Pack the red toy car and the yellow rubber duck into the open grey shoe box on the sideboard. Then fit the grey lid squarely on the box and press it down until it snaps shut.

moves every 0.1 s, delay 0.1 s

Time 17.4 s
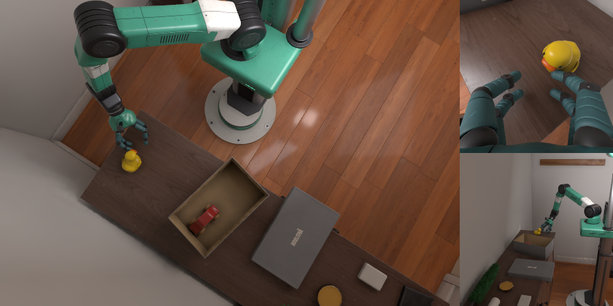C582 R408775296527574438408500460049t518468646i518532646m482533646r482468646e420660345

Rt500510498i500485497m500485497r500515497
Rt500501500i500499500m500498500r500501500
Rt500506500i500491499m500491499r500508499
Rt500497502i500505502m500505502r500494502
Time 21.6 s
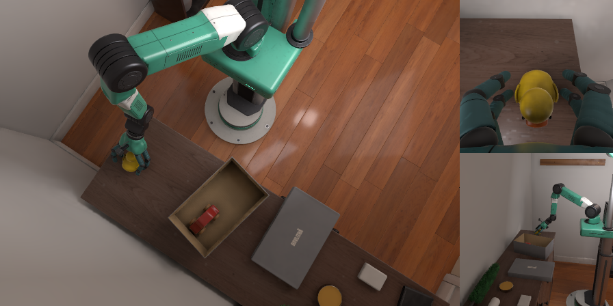C582 R401775276466572439412500548074t518456647i518546647m482546647r482454647e434656323

Rt500506500i500488500m500488500r500512500
Rt500502500i500488500m500488500r500512500
Rt500506500i500494500m500499500r500501500
Rt500504499i500496499m500493499r500507499
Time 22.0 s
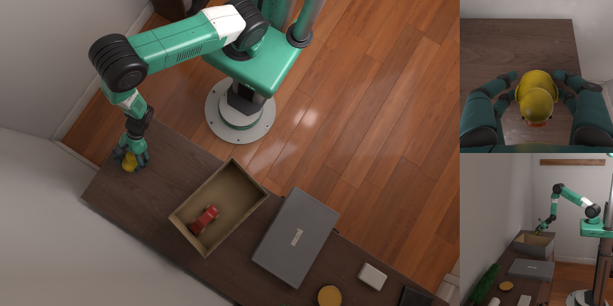C582 R401775276466572439412500548053t518464647i518533647m482540647r482460647e434656323

Rt500509498i500490497m500483497r500517497
Rt500513496i500481494m500474494r500526494
Rt500512497i500482495m500473494r500527494
Ri500489497
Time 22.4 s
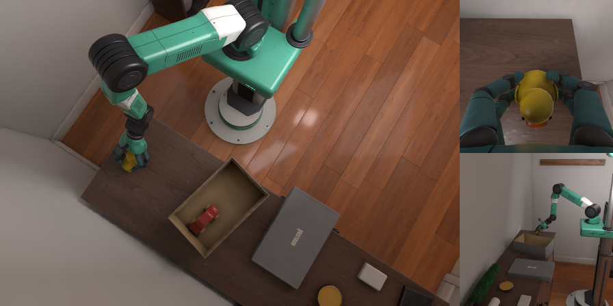C582 R401775276466572439412500548021t518478643i518515641m482539646r482461646e434656323

Rt500502500i500497500
Ri500500501
Rt500499501i500502502m500475495r500525495
Rt500498501i500503501m500476495r500524495
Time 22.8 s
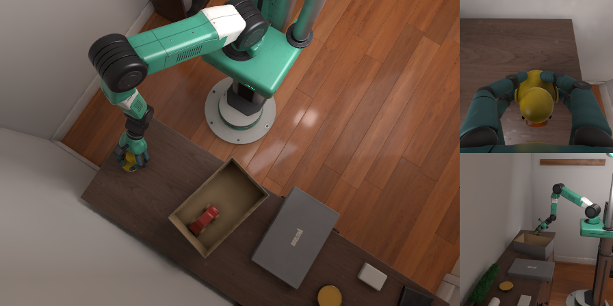C582 R401775276466572439412500548018t518479643i518513642m482539646r482461646e434656323

Ri500504501m500477495r500523495
Rt500498500i500504501m500478496r500522496
Rt500498500i500504501m500479496r500521496
Rt500499500i500501501m500477496r500523496
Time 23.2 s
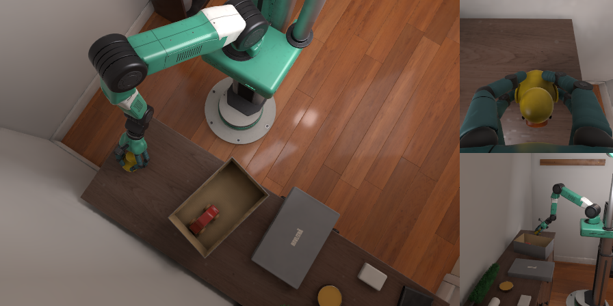C582 R401775276466572439412500548025t518476644i518517643m482539646r482461646e434656323

Rt500502500i500497500m500475495r500525495
Rt500503499i500496498m500474494r500526494
R504493498500501500500i500496498m500473494r500527494
R511482495500502500500t500501500m500474495r500526495
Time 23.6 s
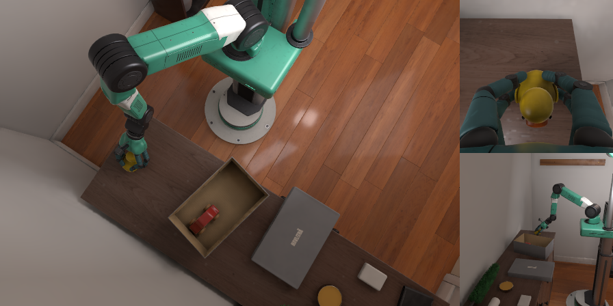C582 R402774276466572439413500549020t518479643i518515642m482539646r482461646e434655322

R521467491500503500500t500499501i500500501m500475495r500525495
R528456489500504500500i500501501m500476495
R533450487500505500500t500499500i500502501r500524495
R535451486500505500500t500498500i500503501m500478496r500522496
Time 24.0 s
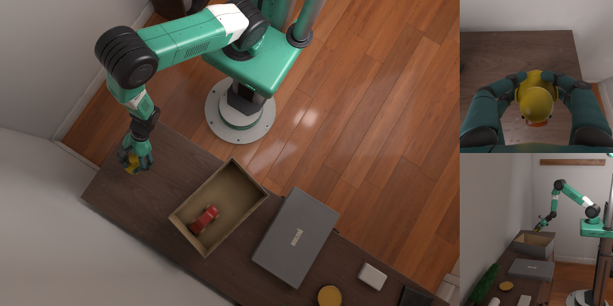C582 R411759273463572441415500553021t518478644i518515642m482539646r482461646e447640321

R540454483500505500500t500498500i500503501m500479496r500521496
R544461482500505500500m500478496r500522496
R549468480500505500500t500501500i500498499m500475495r500525495
R553476479500505500500t500503499i500496498m500474494r500526494
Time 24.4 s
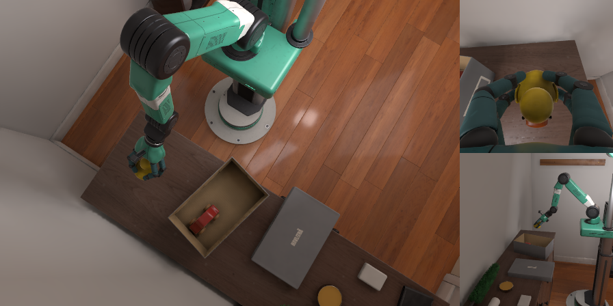C582 R428743266459571444419500559025t518476644i518517643m482539646r482461646e467626320

R557485477500505499500r500527494
R558493476500505500500r500526494
R558498477500505500500t500500501i500500501m500475495r500525495
R558499477500504500500t500499501i500501501
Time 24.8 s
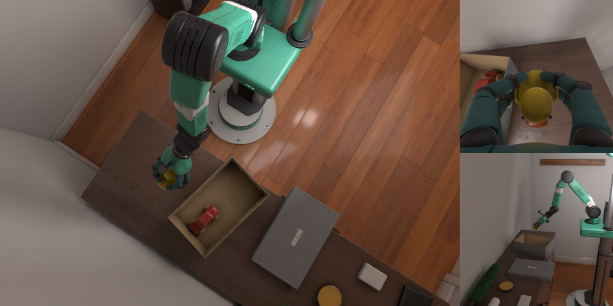C582 R451739257455571447423500564019t518479643i518514642m482539646r482461646e486623314

R558500477500504500500i500502501m500476495r500524495
R558501476500505500500t500498500i500503501m500477496r500523496
R558503476500505500500t500497500i500504501m500479496r500521496
R557506477500504499500m500480496
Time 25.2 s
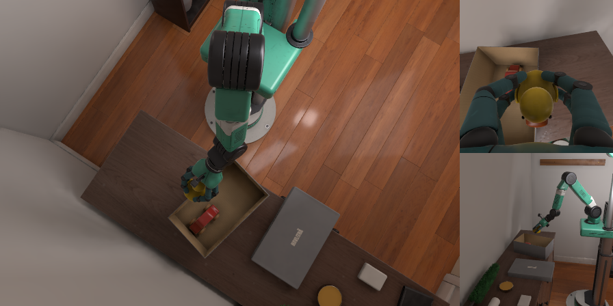C582 R473739248452571449427500569024t518477644i518517643m482539646r482461646e504625309

R552508480500504499500t500501500i500499500m500477496r500523496
R543510483500503500500t500503499i500496499m500474494r500526494
R530508488500502500500t500503499
hold
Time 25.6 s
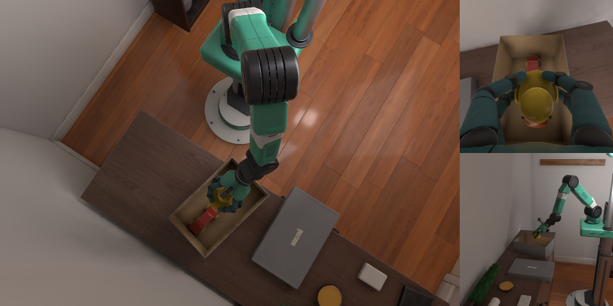C582 R491743242450571452430500572021t518478643i518515642m482539646r482461646e517630304

R503501499i500499500
Rt500499500i500501500m500476495r500525495
Rr500524495
Rt500499501m500477496
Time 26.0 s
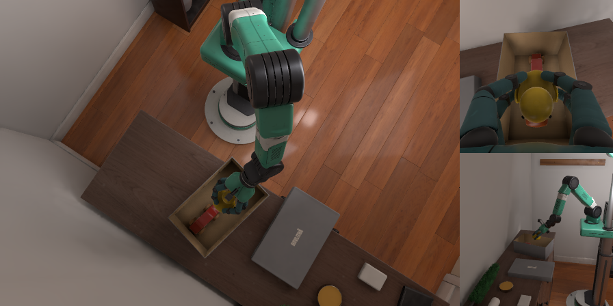C582 R492743241450572452431500572021t518478643i518515642m482539646r482461646e518630304

Rm500476495
R500501500t500502499i500498499m500474494r500526494
R500511500t500501500i500499500
R500524500m500475495r500525495
R500538500t500499500i500501500m500476495
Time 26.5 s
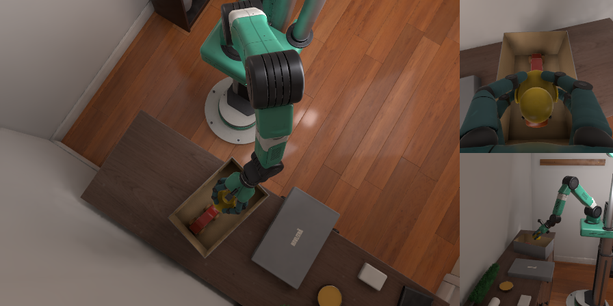C582 R492747241450572452430500572021t518478644i518515642m482539646r482461646e518633302

R500545499t500499500i500501500r500524495
R500545500t500499500m500477495r500523495
R500540500i500501501m500477496
R500531501m500476495r500524495
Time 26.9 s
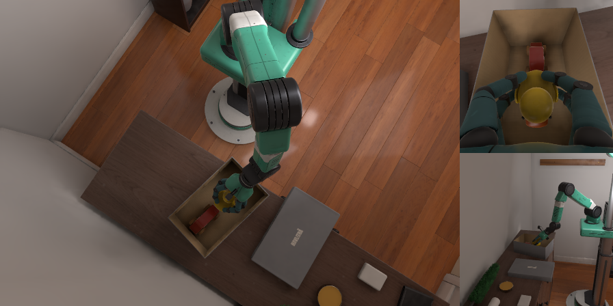C582 R492762241450572452431500572022t518478644i518516642m482539646r482461646e520646292

R500523500i500499500r500525495
R500519500t500501500m500475495
R500517500m500476495
R500512501t500494502i500507502m500484498r500516498
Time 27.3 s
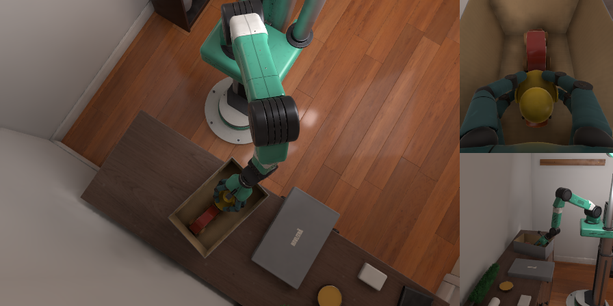C582 R492772241450572452431500572022t518478644i518516643m482539646r482461646e520654288

Rt500481503i500523504m500499500r500501500
Rt500474502i500532503m500510500r500490500
Rt500480501i500526502m500512500r500488500
Ri500515500m500511500r500489500
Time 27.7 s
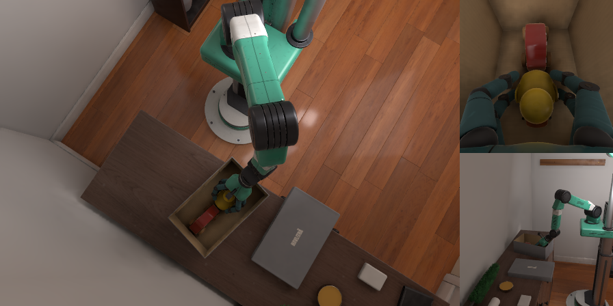C582 R492774241450572451431500572068t518456647i518541647m482544647r482456647e521655287

Rt500496500m500505500r500496500
Rm500501500
Rm500499500
hold
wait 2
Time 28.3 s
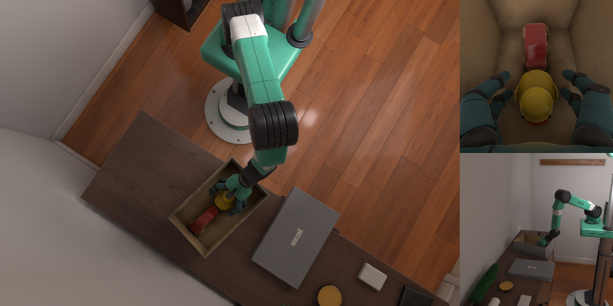C582 R492774241450572452431500572085t518449647i518550647m482551647r482449647e521655287

R501486500
R501469501
R502451502
R502444503
R503439502
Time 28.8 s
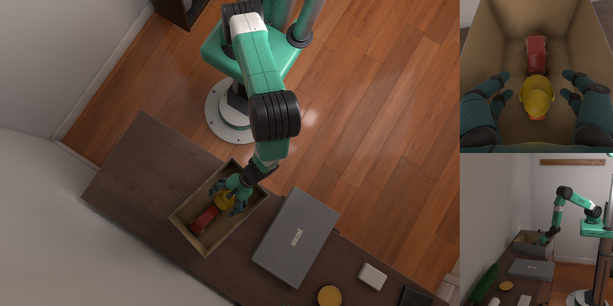C582 R492758242450572451430500572085t518449647i518550647m482551647r482449647e520641296

R506440503500500501500t500506500i500494500m500494500r500505500
R518446504501498504500t500512500i500488500m500488500r500511500
R532455505503496508500i500488500m500488500r500512500
R548474506504494512500t500507500i500495500m500490500r500511500
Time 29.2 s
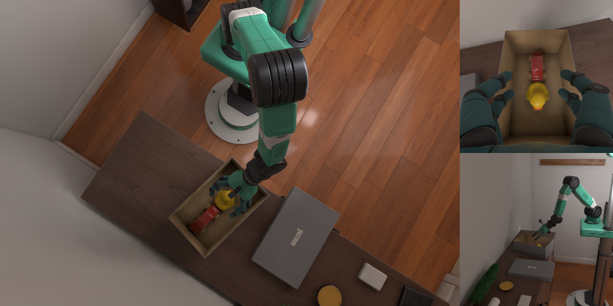C582 R497738243449570451429498571068t518458647i518542647m482543647r482456647e522626309

R557492506505493515500i500495500m500495500r500505500
R562504507505492517500t500504500i500496500m500497500r500504500
R563506506505492517500t500505499i500492499m500493499r500507499
R562506507505492516500t500502500i500498500m500499500r500502500
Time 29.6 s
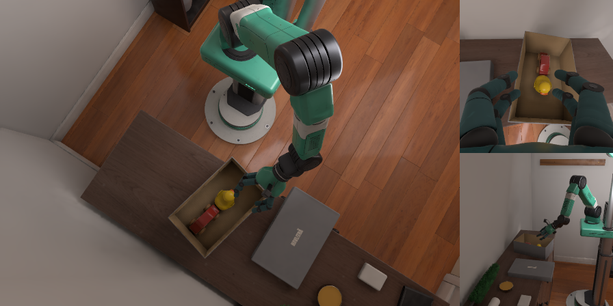C582 R522735246439561449425476561054t518465646i518535646m482534647r482465647e541631311

R561507507505492516500
R562507507505491516500
R563507507504491516500
R563507507504491517500
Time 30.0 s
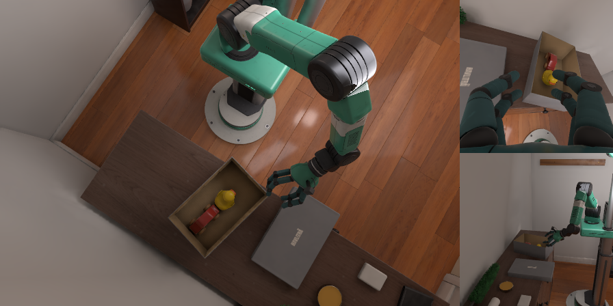C582 R542737249434552446425459552053t518465647i518534647m482535647r482466647e560642314

R561508507505491517500
R556512506506491517500
R548515505505491517500
R540519504505490518500
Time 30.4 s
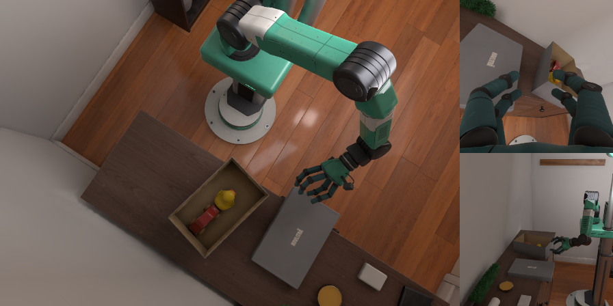C582 R565740251430540441432439540053t518465647i518535647m482535647r482466647e575657318

R534522503505490519500
R527525502505490519500
R521527501505490518500
R516529501505490518500
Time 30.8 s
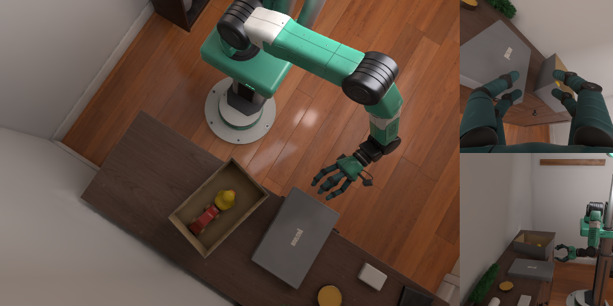C582 R578748253429526434445421527053t518465647i518535647m482535647r482466647e584674320

R513531501506490518500
R510532500506490518500
R507532499505490518500
R506534500505490518500
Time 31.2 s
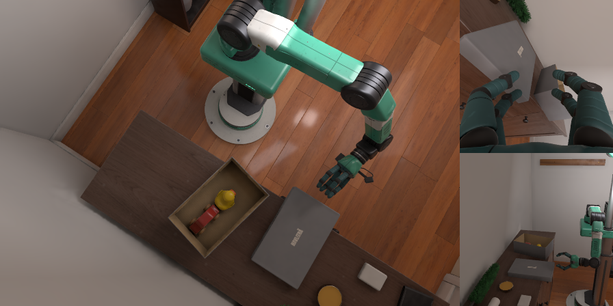C582 R583760252433515427464408514053t518465647i518535647m482535647r482466647e588691322

R506533500505490518500
R506533500506490518500
R505532500505490518500
R505527500504492515500
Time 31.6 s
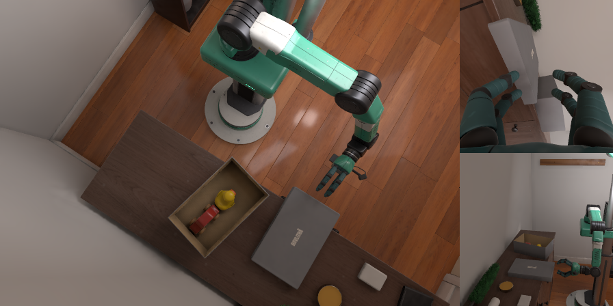C582 R585773252441505419486401504053t518465647i518535647m482535647r482466647e589707323

R504521500503494511500
R502511499502496506500
hold
R500500500
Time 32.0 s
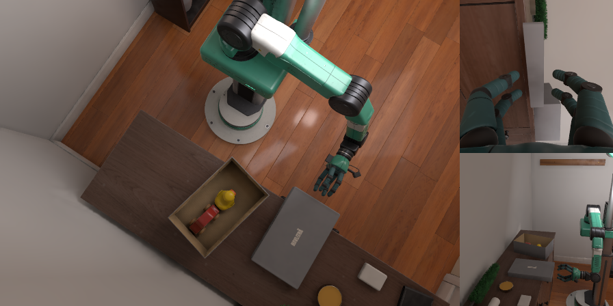C582 R587780252447500415500400500053t518465647i518535647m482535647r482466647e589714324

hold
hold
R494500490
R488499481
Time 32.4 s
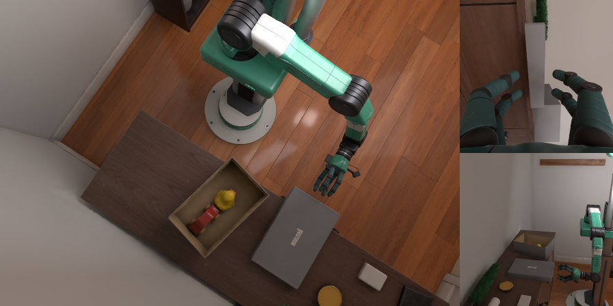C582 R586779251447500415500400500053t518465647i518535647m482535647r482466647e588713323

R483500473
R483499473t500506500i500494500m500494500r500506500
R483499474t500512500i500488500m500488500r500512500
R484498475t500512500i500488500m500488500r500512500
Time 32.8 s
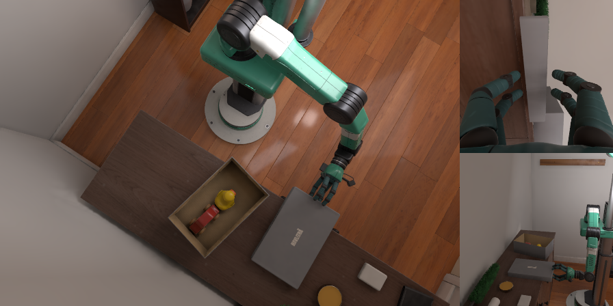C582 R580779241447500415500400500042t518471647i518529647m482530647r482471647e583713316

R487495479t500503499i500495499m500495499r500505499
R491491485t500512496i500483494m500482494r500518494
R495492492t500505499i500494499m500494499r500506499
Rt500513496i500483494m500483494r500517494
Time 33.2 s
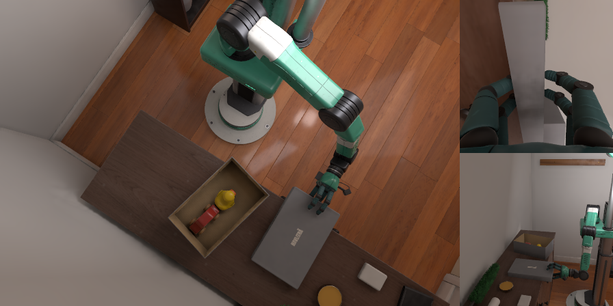C582 R576776234447500415500400500016t518483644i518515643m482515644r482486644e580711312

Rt500499501i500501501m500500501r500500501
R500500500t500506498i500491497m500490497r500510497
Rt500512495i500481492m500481491r500517492
Rt500521489i500470483m500470482r500528483
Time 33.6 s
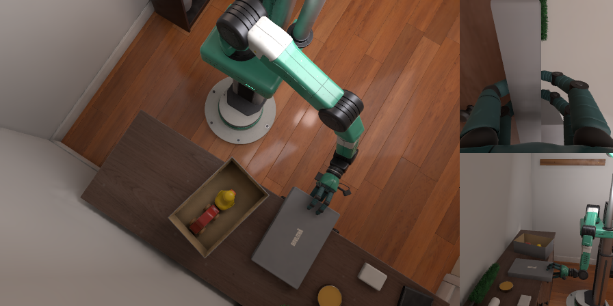C582 R576776234447500415500400501003t518491642i518510643m482510643r482495641e580711312

Rt500515493r500523487
Rt500509496m500472483r500522487
hold
hold
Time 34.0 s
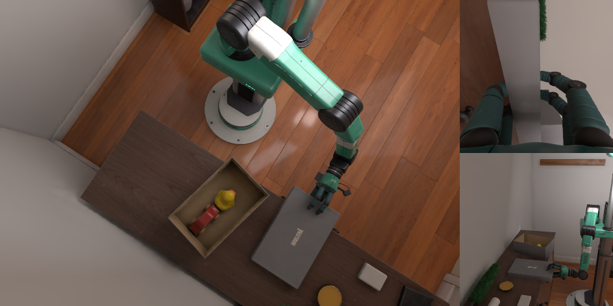C582 R576776234447498415500400502000t518495640i518508642m482508642r482496641e580711312

R500496501498500502500
R500488501494500505500
R500478501489500507500
R499468501487501508500
R495458502489502507500
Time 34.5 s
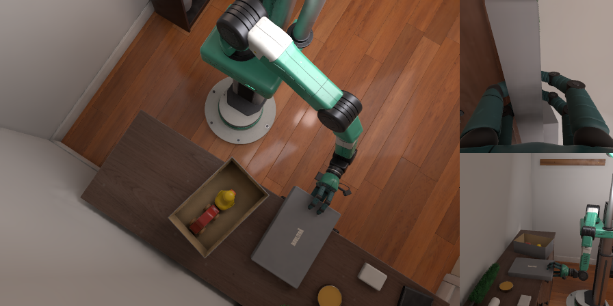C582 R576768235448484416508401514000t518494641i518507642m482508643r482495641e580713311

R492449504493502504500
R488444507496502501500
R484445511497503500500
R476453516497505499500
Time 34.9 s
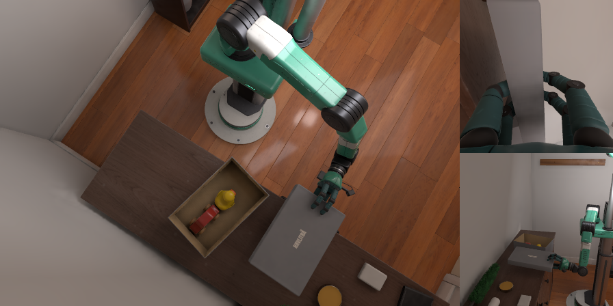C582 R572750237446477419512403520000t518494641i518507642m482508643r482495641e580695310

R467463522497506499500
R458478527498507498500
R453489530498507498500
R452497531497507498500
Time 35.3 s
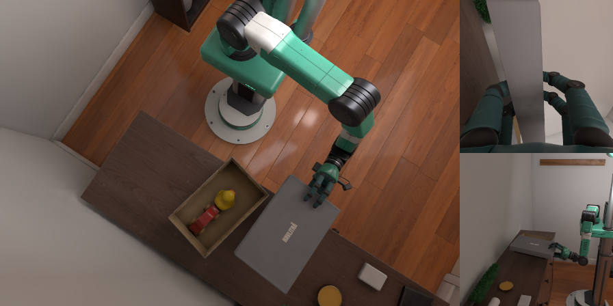C582 R558737245440476423511403522000t518494641i518507642m482508643r482495641e577680310

R451500531497507499500
R451501532497507499500
R451502532497507498500
R451505532497506498500
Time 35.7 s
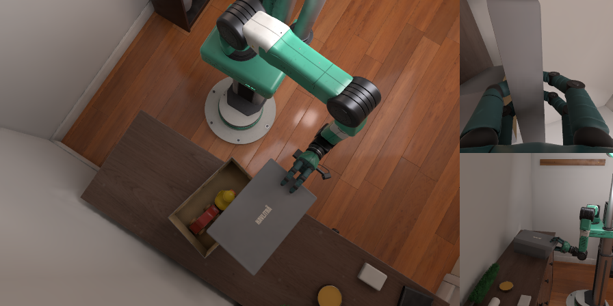C582 R539737258434475429511404524000t518494641i518507642m482508643r482496641e575677307

R453507530498505499500
R460509526499504499500
R468508521499504499500
R482505512
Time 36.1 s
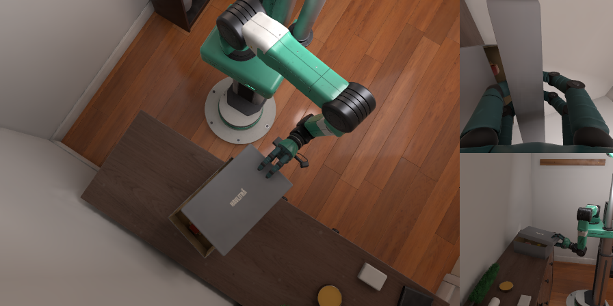C582 R522739269430474433511404526000t518494641i518507642m482508643r482495641e572680304

Rt500509496m500472482
hold
R500501500
hold
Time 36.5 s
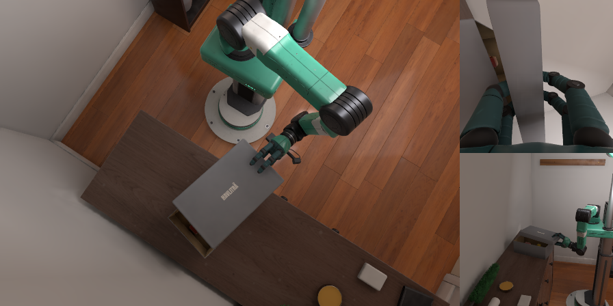C582 R519740271429474435511404526000t518494641i518506642m482508643r482495641e572681303

R500500500500500498500
R499498499500498493500
R499501499500497489500
R499506498500497488500
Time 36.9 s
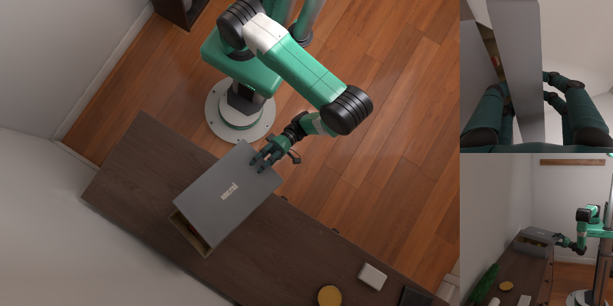C582 R519740270428479434505404526000t518493641i518506642m482508643r482495641e571678304

R500514499500499491500
R500520499500499495500
R502519498
R504512495
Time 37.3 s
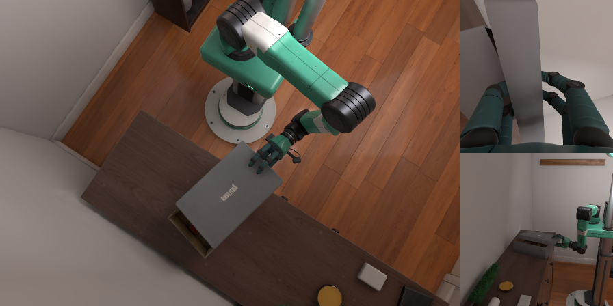C582 R519746270428486432494404526000t518493642i518506642m482508643r482495641e572681304

R506505494501500500500
R505505495502500502500
R504508496504500504500
R502512496506500506500
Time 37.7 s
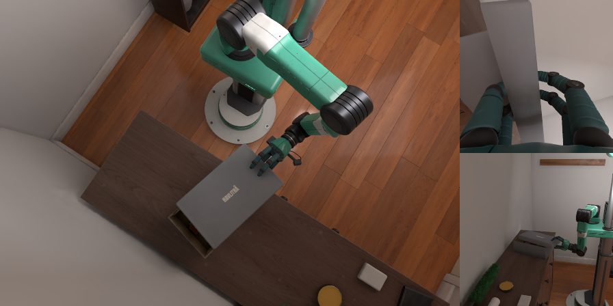C582 R521749268428486432496403524000t518493642i518506642m482508643r482496641e572683304

R502514498505500506500
R501517500501500505500
R500514501
hold
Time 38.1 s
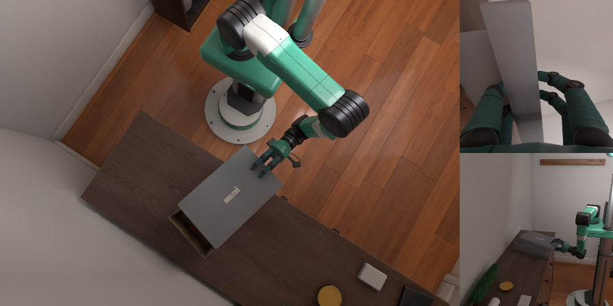C582 R521754268429482432505402520000t518493642i518506642m482508643r482496641e573691303

R500502500i500476484m500471481r500521488
hold
R500501500500500499500
Rt500508496i500482488m500477486r500516491
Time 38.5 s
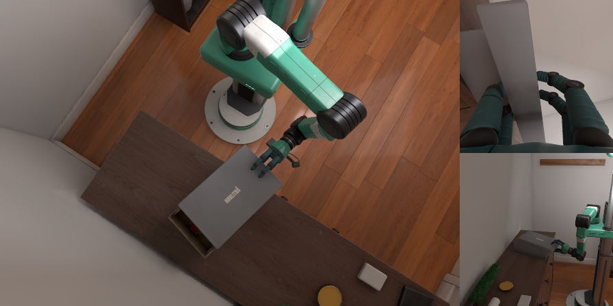C582 R521755268429482432506402521000t518492642i518505642m482508643r482496641e573692303

Rt500503499i500493496m500492496r500506497
Rt500499500i500501500m500501500r500499500
Rt500497500i500503500m500502500r500497500
Rt500495500i500504500m500504500r500495500
Rt500479503i500523503m500520502r500476504
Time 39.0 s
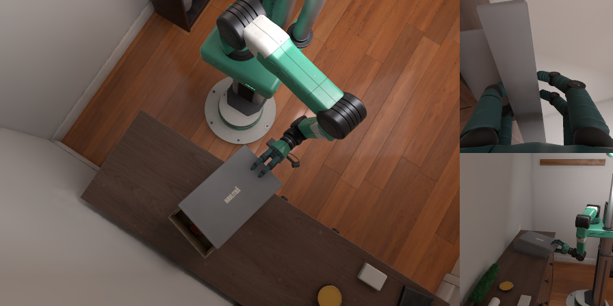C582 R521755268429482432505402521004t518489642i518509642m482512643r482493641e573692303

Rt500471504i500526504m500526503r500472505
Rt500480503i500522503m500520502r500477504
hold
Rr500495501
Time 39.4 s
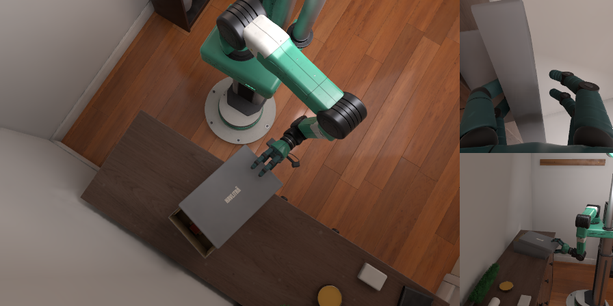C582 R521755268429482432504402521054t518463646i518533646m482535646r482467646e573691303

R500501500i500502500r500497500
R502509501503501501500
R505516505506501503500
R515517514507501503500i500501500
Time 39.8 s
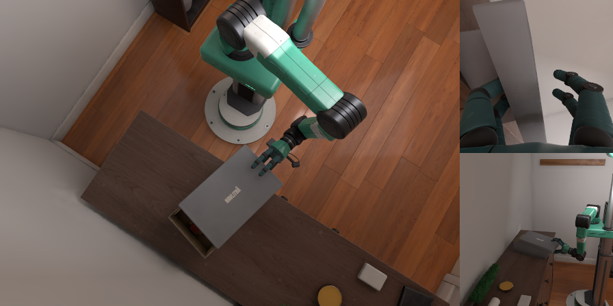C582 R522757268428483432505402518057t518463646i518536646m482536646r482463646e574694304

R523512522505501502500
R527507525503501501500
R524504522503501500500t500505500i500495500m500495500r500505500
R515500513504501497500
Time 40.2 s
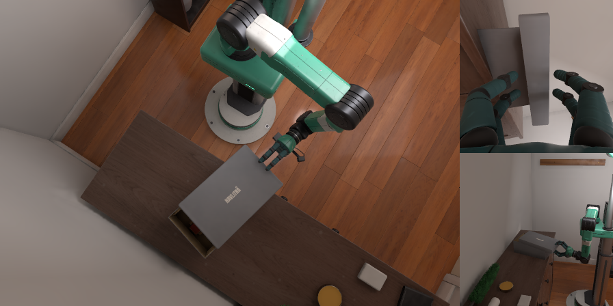C582 R530762276428485432509401512057t518463646i518536646m482536646r482463646e583696314

R506496503506500494500t500505500r500505500
R501493497509500491500t500504500i500495500m500496500r500505500
R500491495512500489500t500504500m500496500r500505500
R500489495513500487500i500495499m500495499r500506499
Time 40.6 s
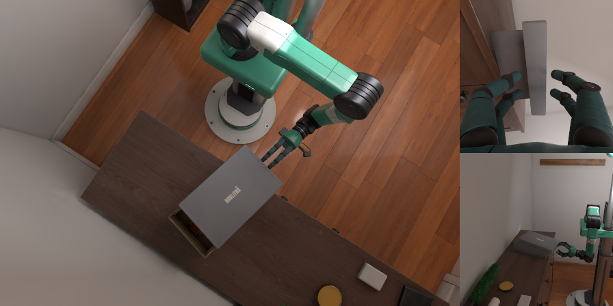C582 R533761278427498431500400502045t518470646i518530646m482531646r482470646e584684316

R500488494513500487500t500512497i500483495m500483496r500517495
R500489494513500487500t500503499i500495499m500496499r500505499
R501490495513500487500t500498501i500504502m500504502r500495502
R500489495513500487500r500491503
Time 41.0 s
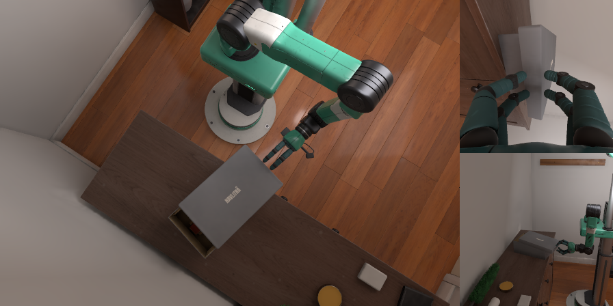C582 R533757275429523433483403485028t518476645i518521644m482521644r482480644e578665316

R499489495512500487500
R500491495510499489500
R500494496508499492500
R501497498505500496500
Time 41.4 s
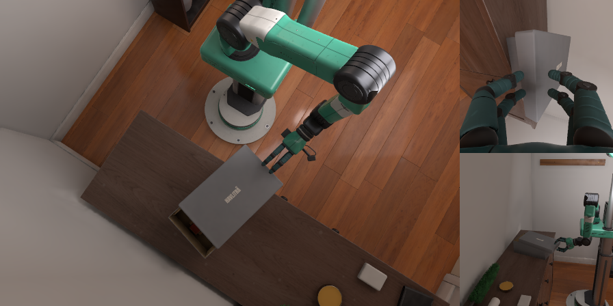C582 R533754274435544437468410470039t518473646i518528647m482528647r482472647e569650316

R500499499
hold
hold
R491499492
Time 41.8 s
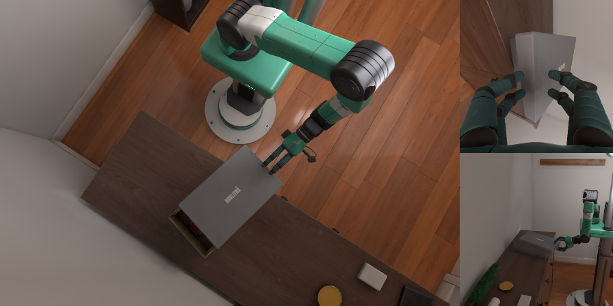C582 R533754273436547439466412468039t518473646i518528647m482528647r482472647e568649316

R482498483
R476498477
R476498477
R480497481
